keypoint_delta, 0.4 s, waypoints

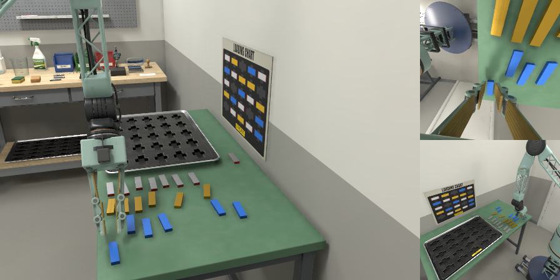R -270 599 810, 14 82 -55, 97 0 25, 30. Base. Camera 651, 0 39 92, 100 0 0

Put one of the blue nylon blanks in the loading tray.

R511508450511499499509499506 B500500500
